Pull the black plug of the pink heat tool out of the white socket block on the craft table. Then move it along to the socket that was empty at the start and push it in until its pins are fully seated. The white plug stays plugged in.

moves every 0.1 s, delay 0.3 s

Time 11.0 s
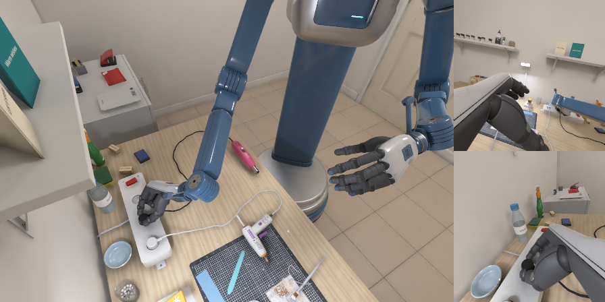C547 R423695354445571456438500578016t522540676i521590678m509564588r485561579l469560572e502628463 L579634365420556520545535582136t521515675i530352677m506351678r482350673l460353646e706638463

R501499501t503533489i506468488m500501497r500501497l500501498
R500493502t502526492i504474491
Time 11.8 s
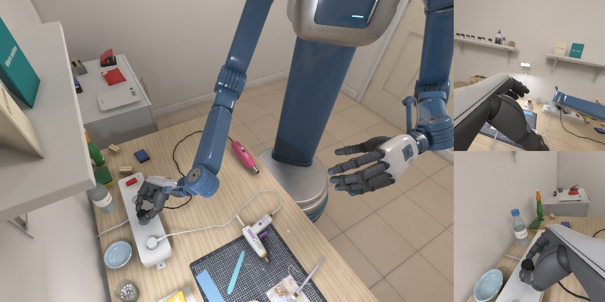C547 R423690356445571456438500578017t522539676i522590678m509565585r486562577l468561570e501630467 L580634365420556520545535582136t521515675i530352677m506351678r482350673l460353646e705638463

R484500530t502523493i504479493l501500501
R487501524t502524493i504476492
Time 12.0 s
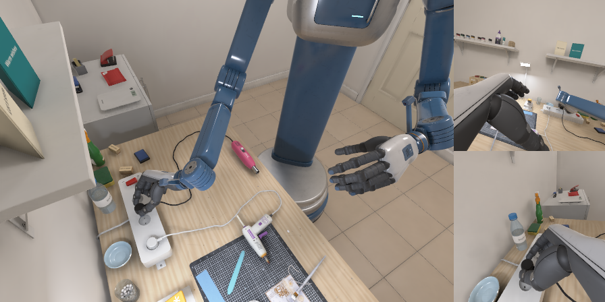C547 R418689363445571456438500578017t522539677i521590678m509564587r486562578l468560571e500633476 L580634365420556520545535582136t521515675i530352677m506351678r482350673l460353646e705638463

R492503517t502526492i504474491
R496506510
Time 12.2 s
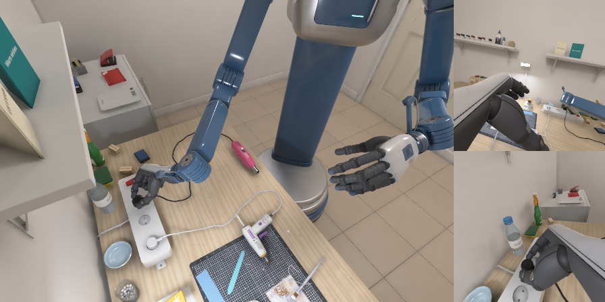C547 R416689368445571456437500578017t523539677i521590678m509564588r486561578l468559571e499634479 L580634365420556520545535582136t521515675i530352677m506351678r482350673l460353646e705638463

R499508506
R501505502
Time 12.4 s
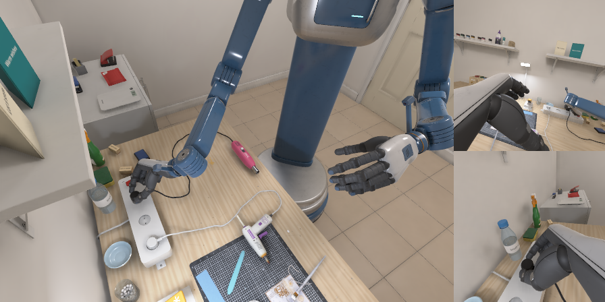C547 R412689374445571456437500578016t523540676i522590678m509564588r486561579l468560571e497635485 L580634365420556520545535582136t521515675i530352677m506351678r482350673l460353646e705638463

hold
R501498501t501519495i503481494
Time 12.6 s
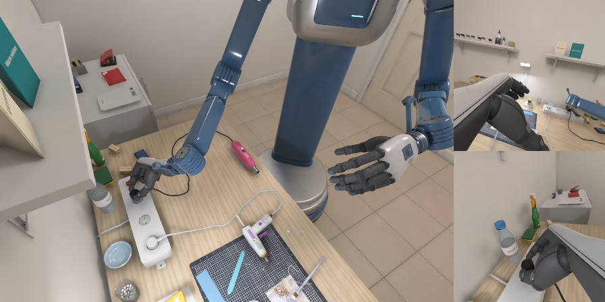C547 R411691376445571456437500578016t523540676i521590678m509564588r486561579l468560571e498635486 L580634365420556520545535582136t521515675i530352677m506351678r482350673l460353646e705638463

Rt501511497i502488497
Rt501514497i502486496
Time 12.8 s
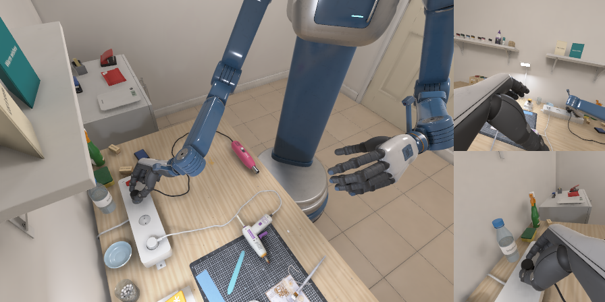C547 R411693376445571456438500578016t523540676i521590678m509564588r486561579l468560571e498635485 L580634365420556520545535582136t521515675i530352677m506351678r482350673l460353646e705638463

Rt501521495i503479494m500500501r500500501l501500501
R500499500t501522494i503478493
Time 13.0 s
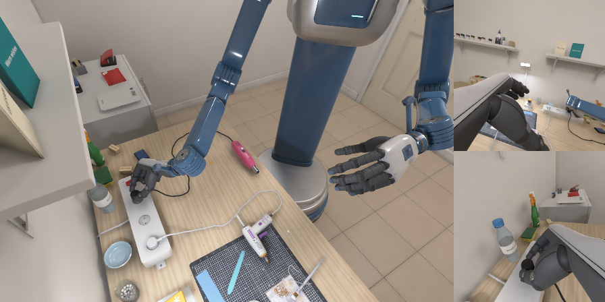C547 R411692376445571456438500578016t523540676i521591678m510564588r486561579l468560571e498635486 L580634365420556520545535582136t521515675i530352677m506351678r482350673l460353646e705638463

R500501500t502523494
R501503501
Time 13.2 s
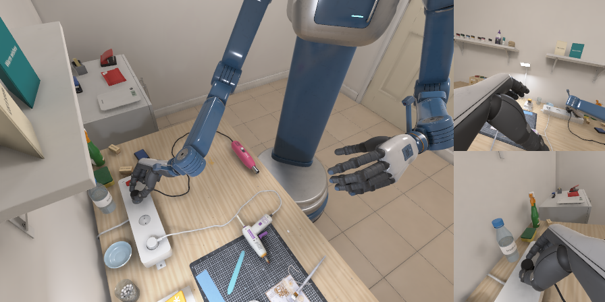C547 R411692376445571456438500578017t523539677i521591678m510564588r486561579l468560572e498635486 L580634365420556520545535582136t521515675i530352677m506351678r482350673l460353646e705638463

R502506501
R501506501
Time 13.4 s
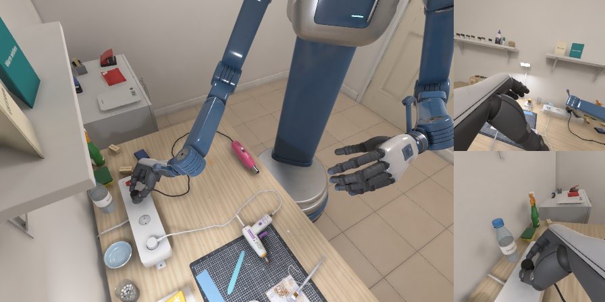C547 R411693376445571456438500578016t523540677i521591678m510564589r486561580l469560572e498635485 L580634365420556520545535582136t521515675i530352677m506351678r482350673l460353646e705638463

hold
hold
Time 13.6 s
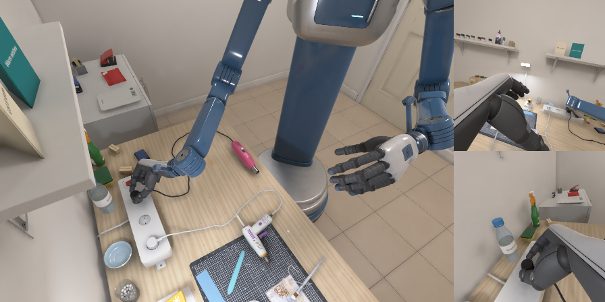C547 R411693376445571456438500578016t523540677i521591678m510564589r486561580l469560572e498635485 L580634365420556520545535582136t521515675i530352677m506351678r482350673l460353646e705638463

R501504501t501529491i505471490
R501508501t502534489i506466488
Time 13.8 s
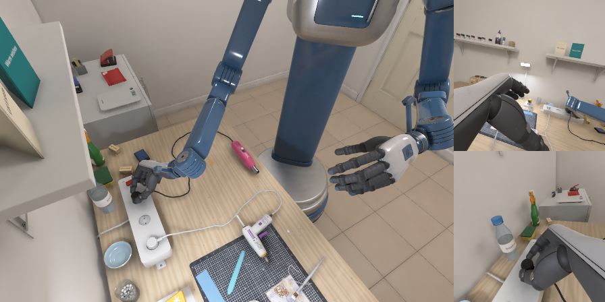C547 R411695376445571456438500578016t523540677i521591678m510564589r486561580l469560572e498635485 L580634365420556520545535582136t521515675i530352677m506351678r482350673l460353646e705638463

R501511501t503538486i507462485
R501511501t503542484i507459482
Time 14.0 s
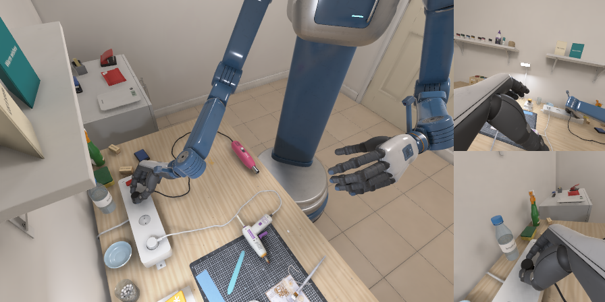C547 R411695376445571456438500578016t523540677i521591678m510564589r486561580l469560572e498635484 L580634365420556520545535582136t521515675i530352677m506351678r482350673l460353646e705638463

R502512501t503546481i508455479
R502515501
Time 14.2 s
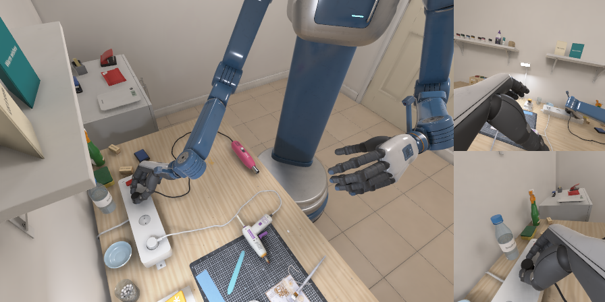C547 R411697376445570456438500578016t523540677i522590678m510564589r486561580l469560572e499635484 L580634365420556520545535582136t521515675i530352677m506351678r482350673l460353646e705638463

R501517501e499497493
R501516500
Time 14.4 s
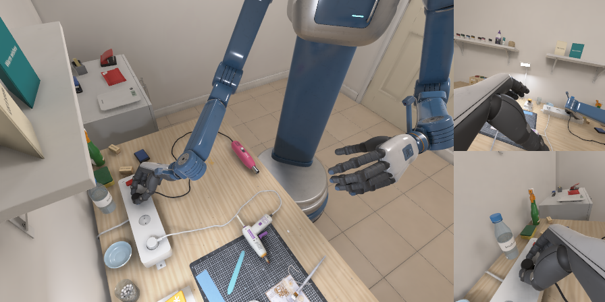C547 R411698376444570456438500578015t524541676i523590678m510564589r486561580l469560572e499635483 L580634365420556520545535582136t521515675i530352677m506351678r482350673l460353646e705638463

R501517500
hold
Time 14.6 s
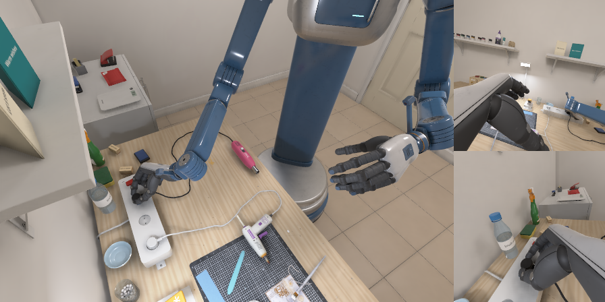C547 R412699376444570456438500578015t525541676i524590678m510564589r486561580l469560572e499635483 L580634366420556520545535582136t521515675i530352677m506351678r482350673l460353646e705638463

hold
R500510501t500523493i502475492
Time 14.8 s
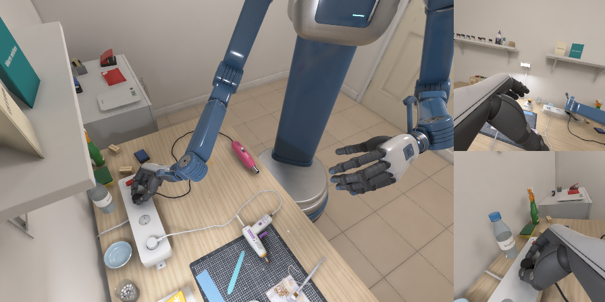C547 R412699376443569456438499578015t525541676i524591678m510564589r486561580l469560572e499635482 L580634366420556520545535582136t521515675i530352677m506351678r482350673l460353646e705638463

R499504501t500499500i500499500
R499500501i500501500
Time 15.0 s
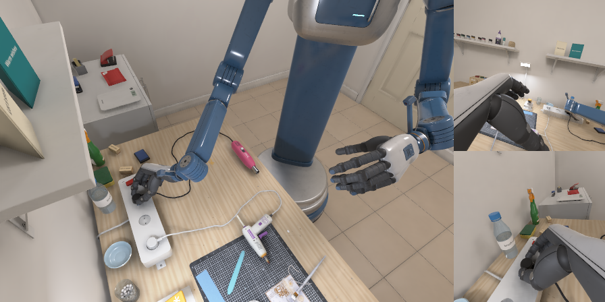C547 R412699376443569456438499578015t526542676i524591678m510564589r486561580l469560572e499635482 L580634366420556520545535582136t521515675i530352677m506351678r482350673l460353646e705638463

R500495501
R500488502t500501500i500501500
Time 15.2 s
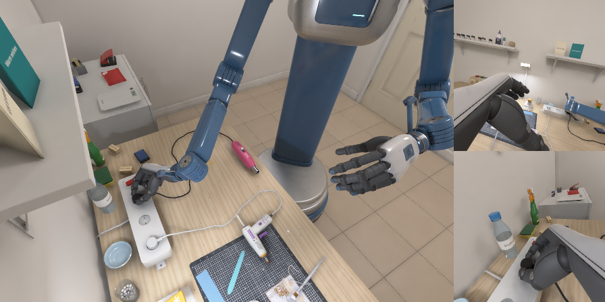C547 R412699376443570456438499578016t526541676i524591679m510564589r486561580l469560572e499635483 L580635365420556520545535582136t521515675i530352677m506351678r482350673l460353646e705638463

R498482503t500500499
R494483508t500496500i500504500m500500501r500500501l500500501
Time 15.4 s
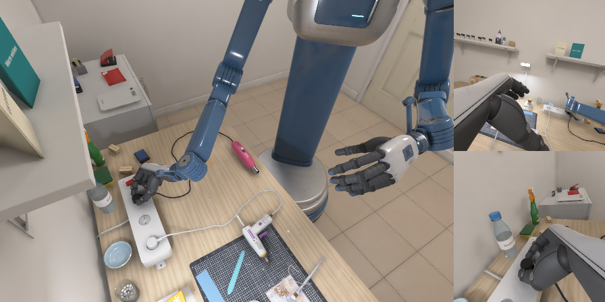C547 R412699376444571456438499578018t526539676i524593679m510564589r486561580l469560572e499635484 L580635365420556520545535582136t521515675i530352677m506351678r482350673l460353646e705639463

R491488513t498496500i499505499m500499507r500500504l500500504
R491495513t497497500i498504499m500497510r500497508l501497507
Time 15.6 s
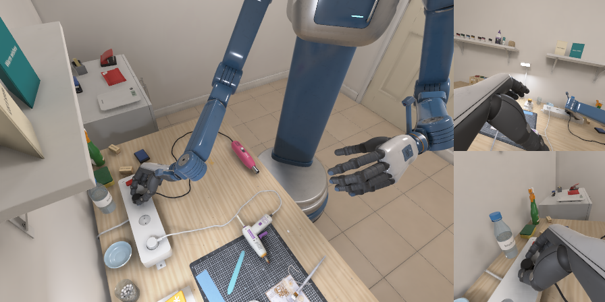C547 R411696376445571456438500578018t526539676i524593679m510564589r486561580l469560572e498635485 L579634365420556520545535582136t521515675i530352677m506351678r482350673l460353646e705638463

R493501510t497499500m499498511r500494507l501497508e493499506
R496506506i498500500m499500508r500497507
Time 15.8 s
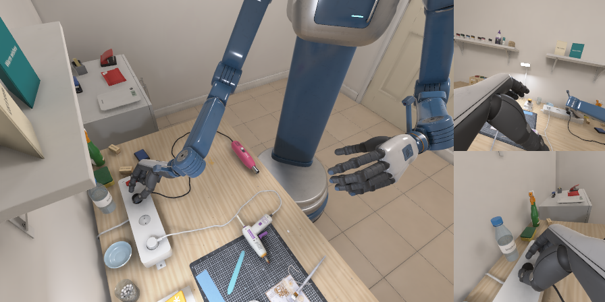C547 R410694377445571456438500578019t525538676i524594679m510564589r486561580l469560572e498635486 L580634365420556520545535582136t521515675i530352677m506351678r482350673l460353646e705638463

R499508503t499500500m499501506r500499506
R503508501t499500500l501500502
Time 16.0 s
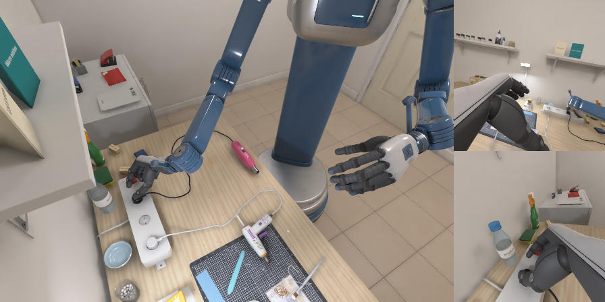C547 R408692380445571456438500578023t524536676i523597678m510562595r486561584l469559576e497635489 L580634366420556520545535582136t521515675i530352677m506351678r482350673l460353646e705638463

R503510502t496499501r500500503l501500502
R501509502m500500501
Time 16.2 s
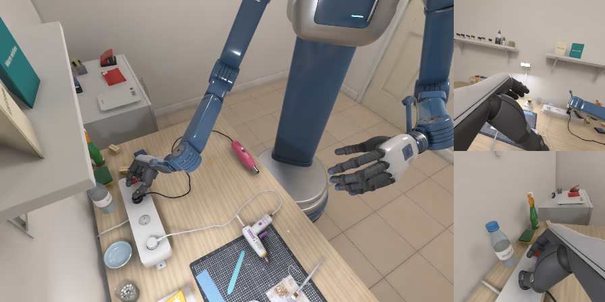C547 R407694381445571456438500578023t524536676i522598678m509561602r486557590l469556581e495635490 L580634365420556520545535582136t521515675i530352677m506351678r482350673l460353646e705639463

Rt491498501m500500501l500499502
Rt489497501
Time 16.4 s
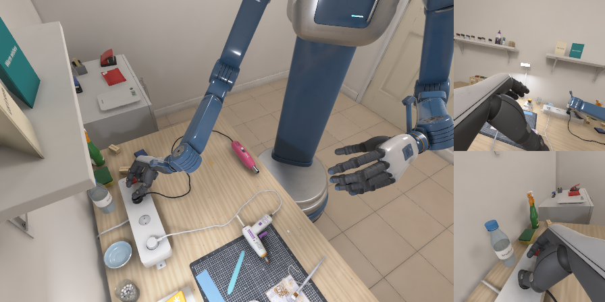C547 R407695381445570455438500578022t526537676i522598678m509562604r486557592l469556582e496635490 L580634365420556520545535582136t521515675i530352677m506351678r482350673l460353646e705638463

Rt487497501
R500506501t486494500i500502500
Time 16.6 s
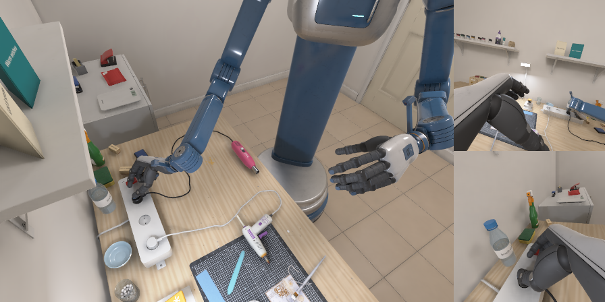C547 R408695382445570455437501578021t529538676i522598678m509562605r486557593l470556583e496636490 L580634366420556520545535582136t521515675i530352677m506351678r482350673l460353646e705638463

R500499501t485489500i500505500l501500500
R501491502t484484499i500508500
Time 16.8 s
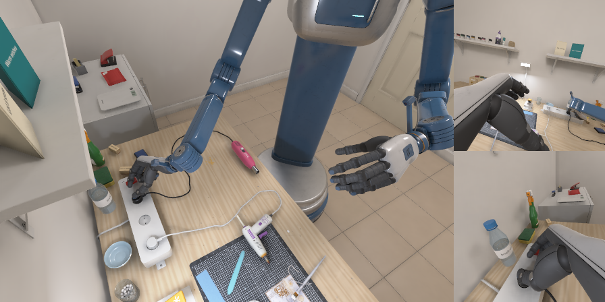C547 R408695381445570455437501578021t528538676i522598678m509561605r486557594l469556584e496636490 L580634365420556520545535582136t521515675i530352677m506351678r482350673l460353646e705639463

R505481505t485480499i499510500
R511473509t491480498i499509500e499501511
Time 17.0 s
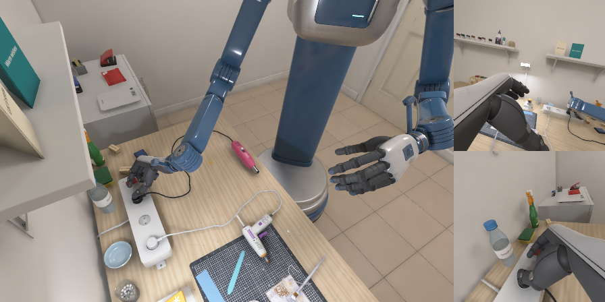C547 R408695382445570454437502578022t527537677i522598678m509561605r486557594l469555584e496636490 L580634365420556520545535582136t521515675i530352677m506351678r482350673l460353646e705639463

R516467513t504493500e499502516
R521466517t509502501i500503500e502503519
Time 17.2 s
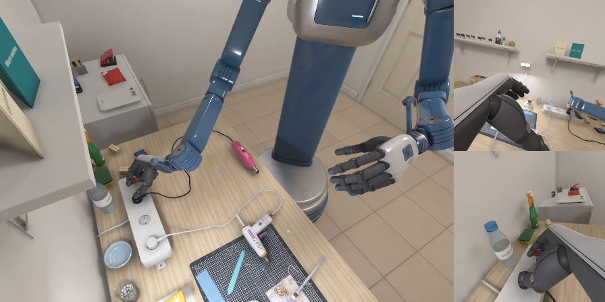C547 R408693382445571455438501578035t516527677i522604678m509562605r486557594l470555584e496636492 L579635365420556520545535582136t521515675i530352677m506351678r482350673l460353646e705639463

R523468518t509507501e510506518
R521470516e521509513
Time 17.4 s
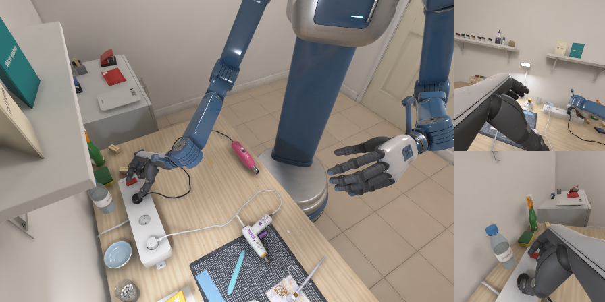C547 R410687384445571456438500578050t511515675i521610678m509562605r486557594l470555584e496637496 L579634365420556520545535582136t521515675i530352677m506351678r482350673l460353646e705638463

R517478512t502503500e519508507
R511485509t501501500e510504504
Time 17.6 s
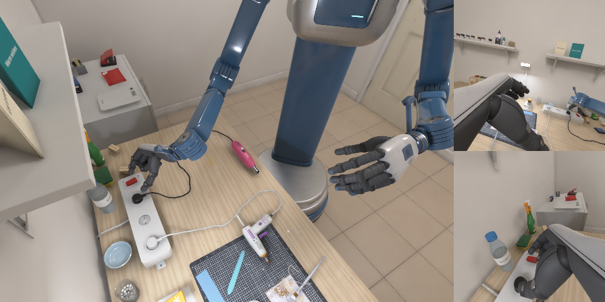C547 R414681387445571456437500578050t516515676i521612678m509562605r486557594l470555584e496637499 L580634365420556520545535582136t521515675i530352677m506351678r482350673l460353646e705638463

R505492505
hold
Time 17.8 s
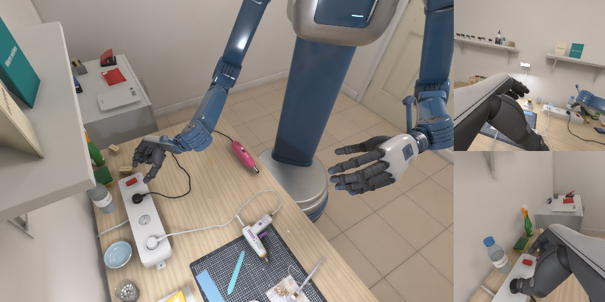C547 R419674391445571456437500578046t520520676i521612678m509562605r486557594l470555584e502640503 L580634366420556520545535582136t521515675i530352677m506351678r482350673l460353646e705638463

hold
hold
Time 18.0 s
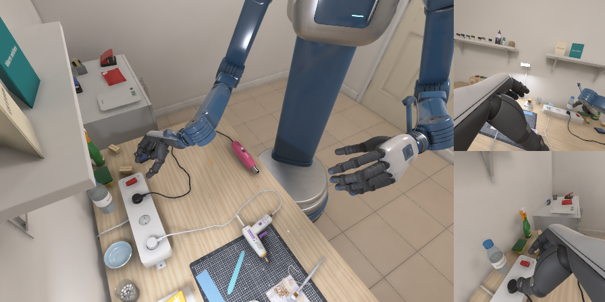C547 R421671392445571456437500578045t521521676i521612678m509562605r486557594l470555584e502640504 L580634365420556520545535582136t521515675i530352677m506351678r482350673l460353646e705638463

hold
hold
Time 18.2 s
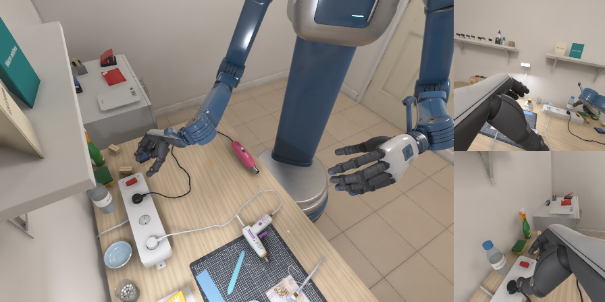C547 R421671393445571456438500578045t521521676i521612678m509562605r486557594l470555584e502640504 L580634365420556520545535582136t521515675i530352677m506351678r482350673l460353646e705638463

hold
hold
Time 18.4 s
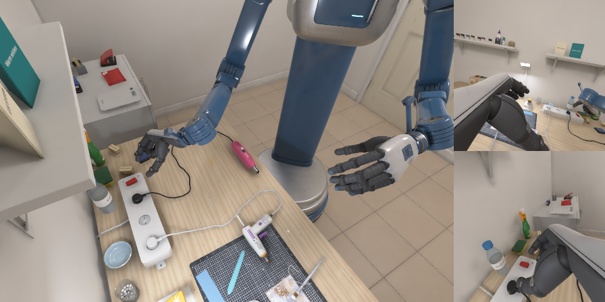C547 R421671393445571456438500578045t521521676i521612678m509562605r486557594l470555584e502640504 L580634365420556520545535582136t521515675i530352677m506351678r482350673l460353646e705638463

hold
hold
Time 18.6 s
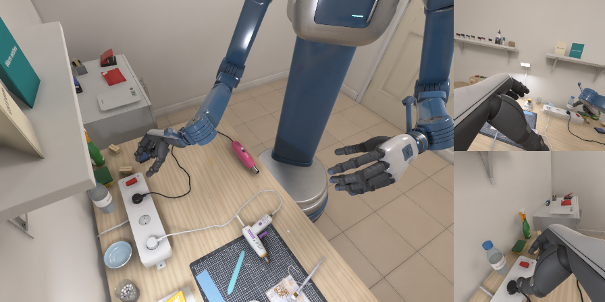C547 R421671393445571456438500578045t521521676i521612678m509562605r486557594l470555584e502640504 L580634365420556520545535582136t521515675i530352677m506351678r482350673l460353646e705638463

hold
hold
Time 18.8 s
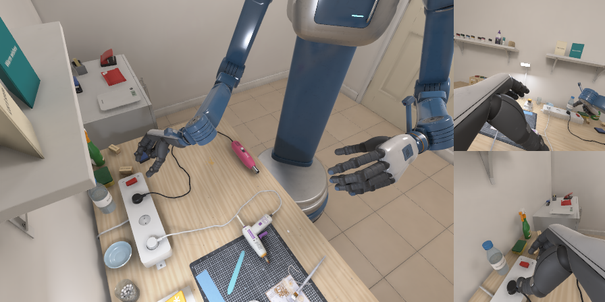C547 R421671393445571456438500578045t521521676i521612678m509562605r486557594l470555584e502640504 L580634365420556520545535582136t521515675i530352677m506351678r482350673l460353646e705638463

hold
hold
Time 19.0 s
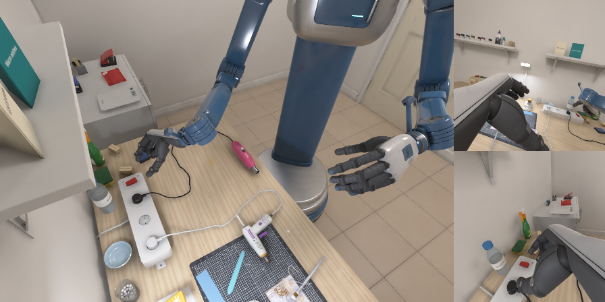C547 R421671393445571456438500578045t521521676i521612678m509562605r486557594l470555584e502640504 L580634365420556520545535582136t521515675i530352677m506351678r482350673l460353646e705638463

done
